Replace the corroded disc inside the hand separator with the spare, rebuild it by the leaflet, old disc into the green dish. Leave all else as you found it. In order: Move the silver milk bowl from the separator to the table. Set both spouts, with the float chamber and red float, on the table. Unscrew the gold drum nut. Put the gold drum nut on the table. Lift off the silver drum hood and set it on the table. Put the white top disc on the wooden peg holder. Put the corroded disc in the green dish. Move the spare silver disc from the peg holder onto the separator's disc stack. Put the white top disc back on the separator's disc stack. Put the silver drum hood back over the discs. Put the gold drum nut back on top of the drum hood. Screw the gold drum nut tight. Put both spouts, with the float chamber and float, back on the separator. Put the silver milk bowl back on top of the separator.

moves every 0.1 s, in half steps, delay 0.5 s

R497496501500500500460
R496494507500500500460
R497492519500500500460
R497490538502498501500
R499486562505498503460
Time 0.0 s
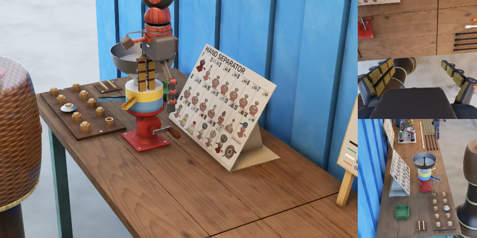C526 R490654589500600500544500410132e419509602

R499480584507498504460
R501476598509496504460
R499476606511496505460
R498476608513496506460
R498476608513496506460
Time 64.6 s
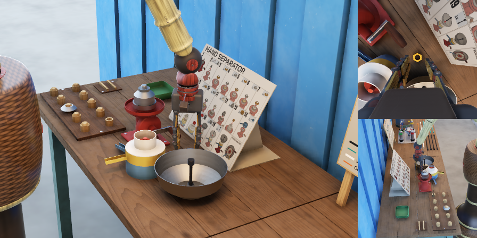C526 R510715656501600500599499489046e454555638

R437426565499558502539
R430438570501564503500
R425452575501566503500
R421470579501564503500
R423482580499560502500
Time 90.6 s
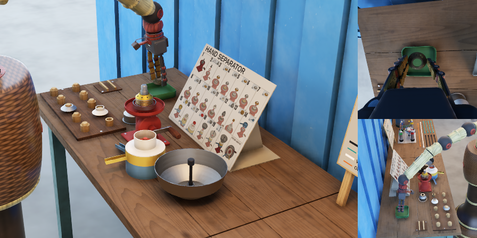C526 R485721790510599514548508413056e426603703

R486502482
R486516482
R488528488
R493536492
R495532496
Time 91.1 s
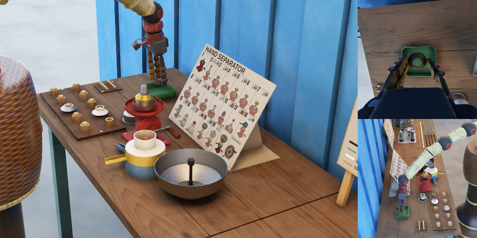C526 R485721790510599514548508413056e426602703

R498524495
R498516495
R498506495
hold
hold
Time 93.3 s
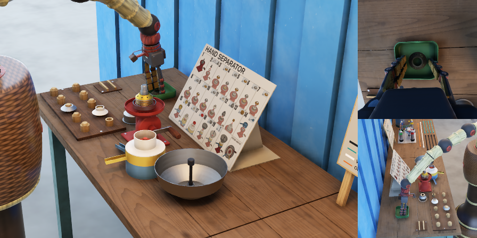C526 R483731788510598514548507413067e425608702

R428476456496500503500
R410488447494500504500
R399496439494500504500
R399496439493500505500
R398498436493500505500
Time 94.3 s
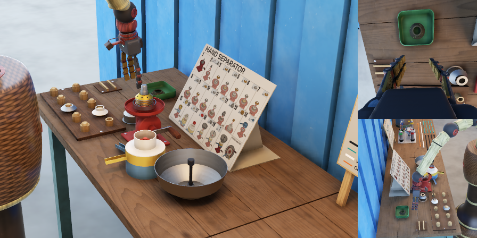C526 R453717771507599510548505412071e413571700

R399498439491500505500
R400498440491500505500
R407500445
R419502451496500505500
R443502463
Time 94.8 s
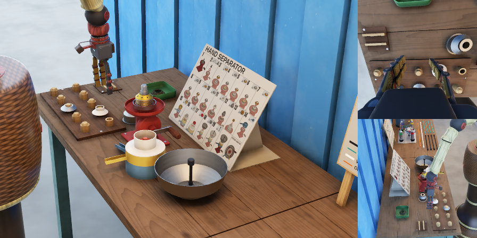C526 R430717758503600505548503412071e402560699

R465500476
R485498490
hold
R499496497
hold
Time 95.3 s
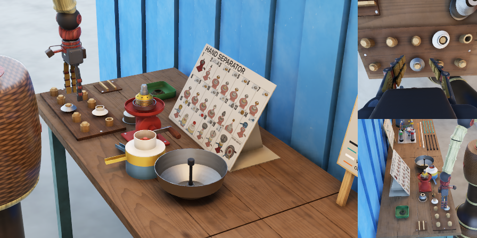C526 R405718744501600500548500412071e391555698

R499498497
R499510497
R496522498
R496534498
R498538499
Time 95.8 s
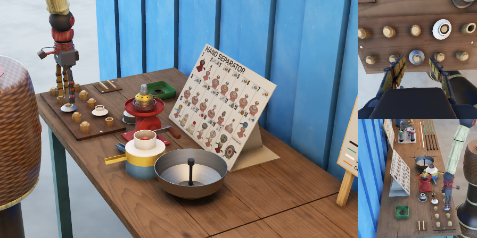C526 R403718743500600500548500412071e390555698

R499534497
R499524497
R499510497
hold
hold
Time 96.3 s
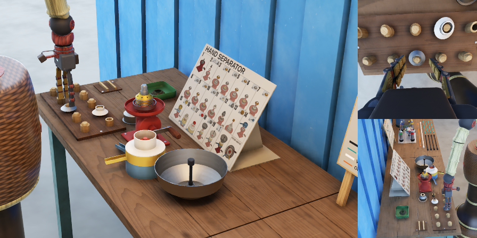C526 R403725743500600499548499412071e390561701

R499496497500500500476
hold
hold
hold
hold
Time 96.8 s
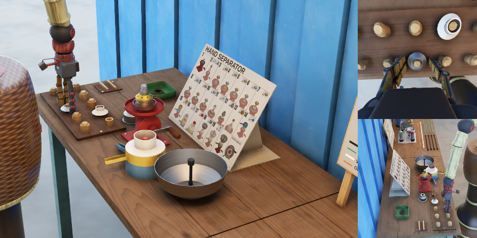C526 R403729743500600500548500412071e391564702

hold
hold
hold
hold
hold
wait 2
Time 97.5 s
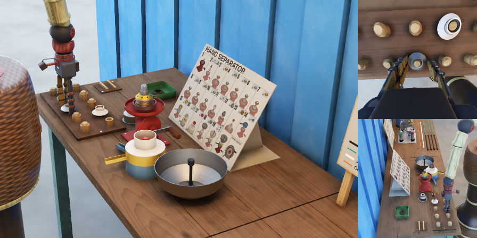C526 R403729743500600500548500412057e391564702

hold
hold
R501498498
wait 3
R498486499
R498474499
R501462498
R505454494
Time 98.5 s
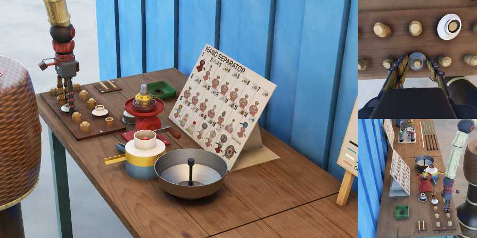C526 R403729743500600500548500412056e391564702

R521442484
R538434472
R559434458
R574436449
R581438444
R581438444
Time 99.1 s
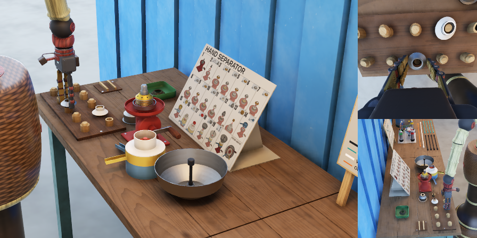C526 R405720742500600500548500412056e391556698

R578440445
R578438445
R578438445
R581438444
R581438444
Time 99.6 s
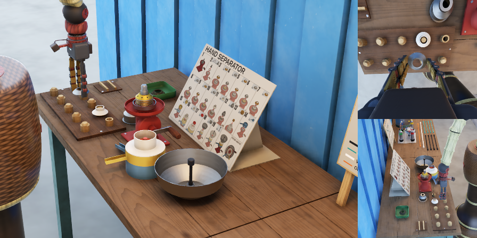C526 R421705731500600500548501412056e401542685

R583440445
R584446443
R587454440
R591466438
R590478439
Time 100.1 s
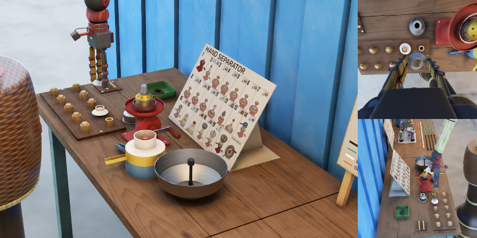C526 R441690717500600500548501412056e410530671

R580492446
R564504456
R539514470
R519518485
R505512494
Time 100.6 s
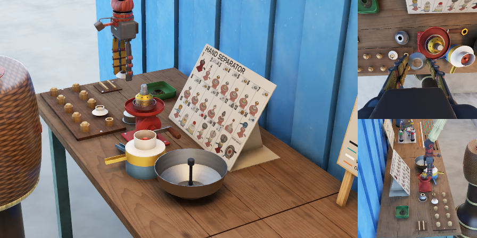C526 R463679702500600500548500412056e419526659

R499504497
hold
hold
R498506495502500501500
R498516495
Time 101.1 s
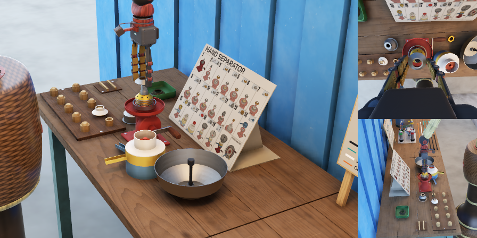C526 R476682694500600500548500412056e425529656

R498530495
R499534497
R499530497
R498522499
R499516497
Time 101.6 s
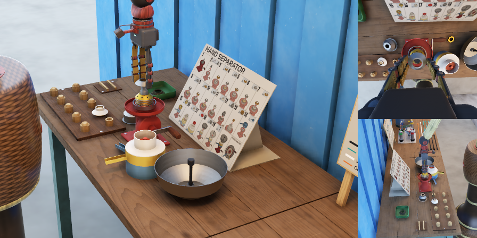C526 R475684693500600500548500412056e425530656

R497514496
R499508497
hold
hold
R499500497500500500515
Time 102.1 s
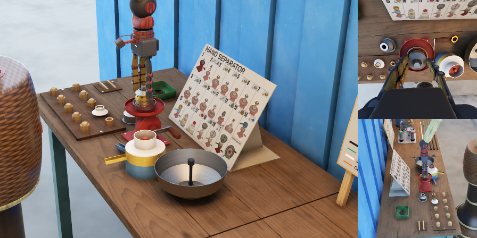C526 R475692694500600500548500412056e428535659

hold
hold
hold
hold
hold
R497494496
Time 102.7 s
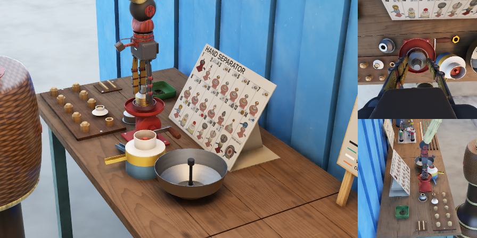C526 R475693694500600500548500412056e429536659

hold
hold
hold
R499484497
R499468497
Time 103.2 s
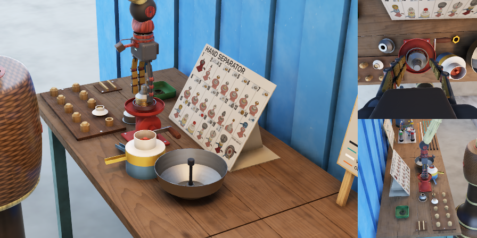C526 R475694694500600500548500412071e429536659

R499442497
R496426500
R488426512
R472444526
R450472547
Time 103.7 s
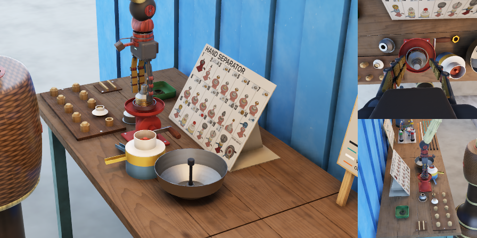C526 R475691694500600500548500412071e428534658

R433494563
R423516571
R423532571
R428554565
R434572557
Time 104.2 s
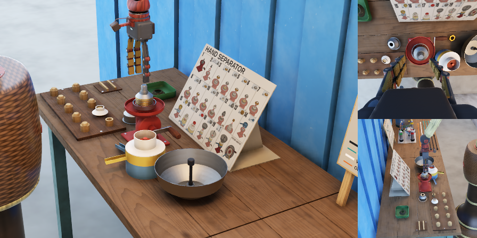C526 R468677701500600500548500412071e419525657

R441582551
R444586550
R445588549
R446588547
R451582545
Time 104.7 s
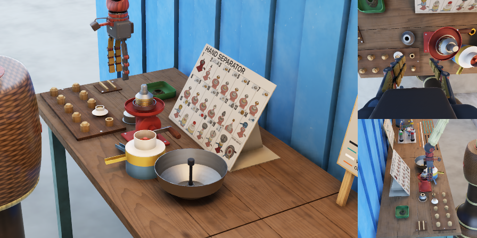C526 R450690719500600499548499412071e413532671

R456570539
R469550527
R481530515
R492512507
hold
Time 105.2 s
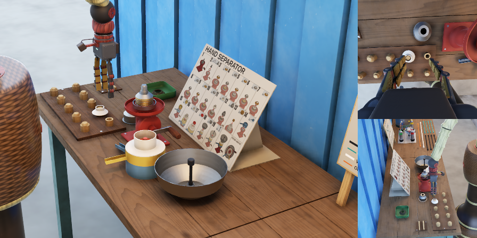C526 R437712732500600499548499412071e411550687

hold
hold
R497508496
R497522496
R498534495
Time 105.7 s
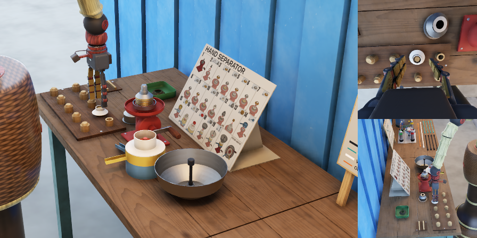C526 R433719735500600500548500412071e409557692

R501538498
R499534497
R499524497
R499508497
hold
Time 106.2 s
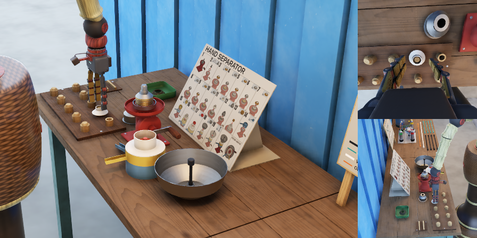C526 R433723735500600500548500412071e410560693

hold
R499498497500500500477
hold
hold
hold
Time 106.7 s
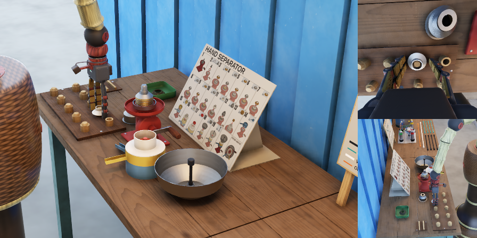C526 R433729735500600500548500412071e410565694

hold
hold
hold
hold
hold
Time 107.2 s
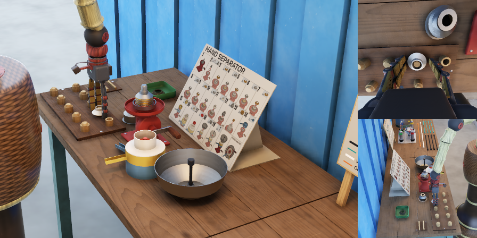C526 R433729735500600500548500412068e411565695

hold
hold
R499496497500500500490
hold
hold
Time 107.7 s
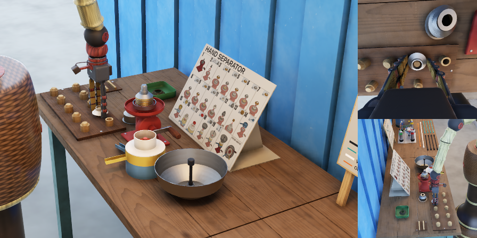C526 R433729735500600500548500412056e411565695

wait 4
R499484497
R499472497
R501460498
R502452496
R514438485
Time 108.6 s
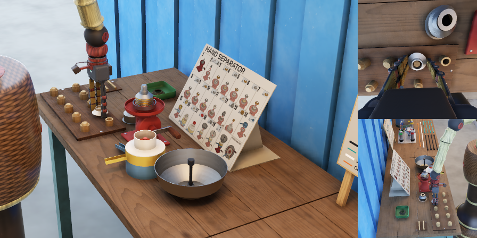C526 R433729735500600500548500412056e411565695

R528426471
R543416459
R552414450
R556414445
R555414442
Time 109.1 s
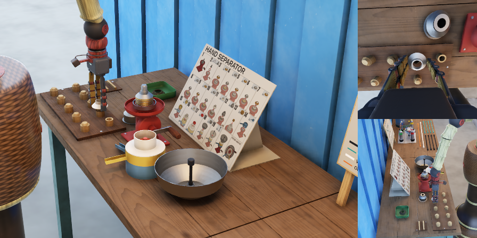C526 R434719734500600500548500412056e410557691

R556414445
R557414443
R563422440
R568432435
R573452429
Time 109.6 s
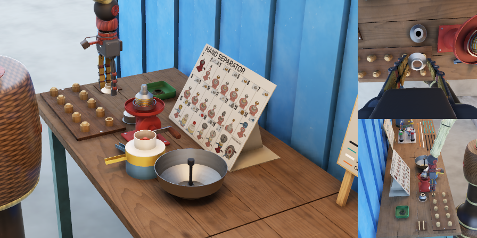C526 R448696720500600501548501412056e414539677

R576468426
R569488432
R557502443
R536514462
R516518481
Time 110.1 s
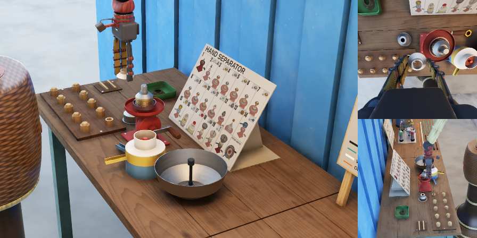C526 R463680706500600501548501412056e417527662

R504512493
hold
hold
hold
R499506497
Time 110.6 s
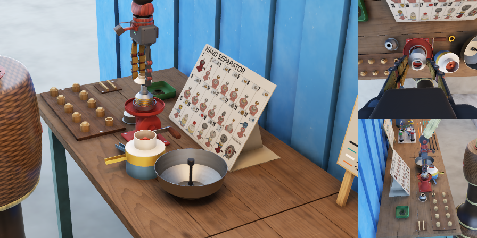C526 R475682694499600500548500412056e424529656

R499516497
R496528498
R498530499
R499528497
R499522497
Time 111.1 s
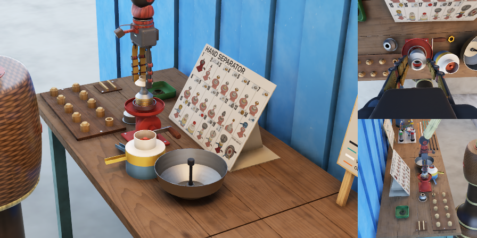C526 R476683694500600500548500412056e425529656

R497516496
R497512496
R499506497
hold
R499500497
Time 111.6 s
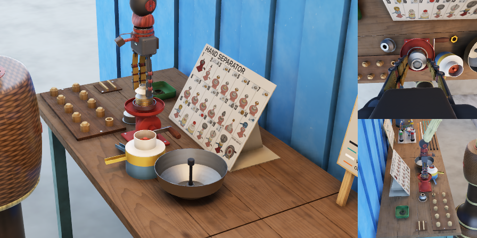C526 R475691694500600500548500412056e428534659

hold
hold
hold
R499500497502498501516
hold
R499500497500500500500
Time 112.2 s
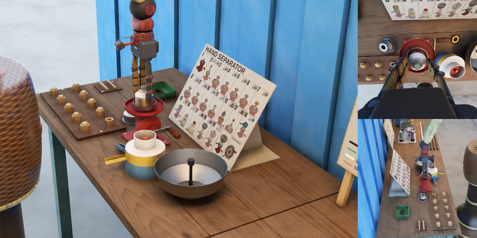C526 R475692694500600500548500412056e429536659

hold
hold
hold
hold
hold
hold
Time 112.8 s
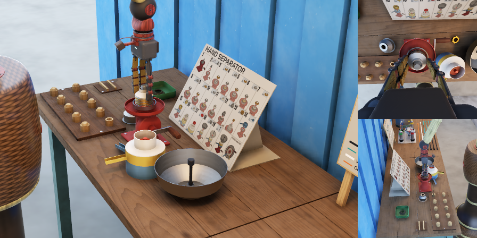C526 R475693694500600499548500412061e429536659

hold
R499486497
R499472497
R499450497
R496434498
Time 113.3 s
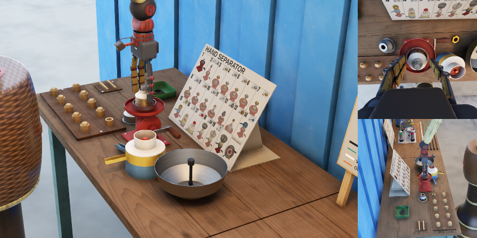C526 R475693694500600500548500412072e429536659

R495430511
R490442524500500500516
R483468548
R477486569
R471502586
R469512594
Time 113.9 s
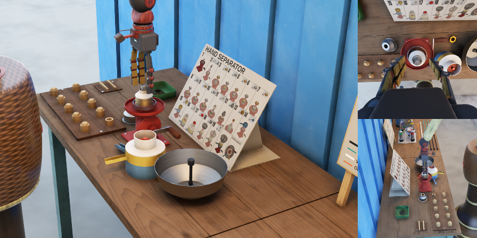C526 R475682694500600500548500412072e424528656

R468534587
R471552577
R478574558
R482586545
R487596531
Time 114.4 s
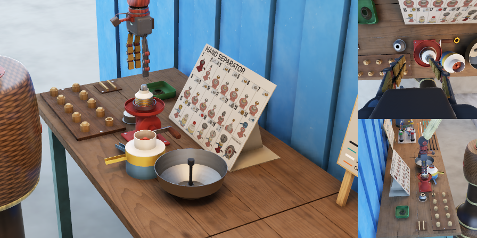C526 R470678711500600499548499412078e419530665

R490598524
R492590516
R494576508
R496552503
R496534498
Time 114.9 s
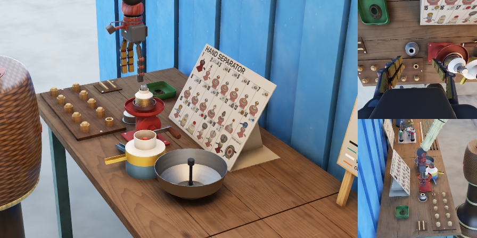C526 R464698729500600499548499412088e422546679

hold
R499502497
hold
R499498497
hold
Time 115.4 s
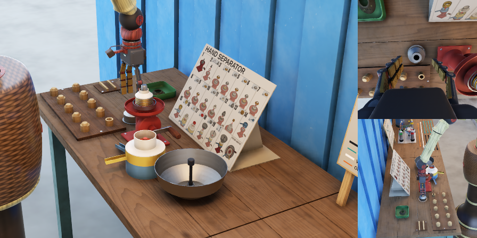C526 R463715733500600499548499412088e425560686

hold
R499504497
R499514497
R499534497
R500548500
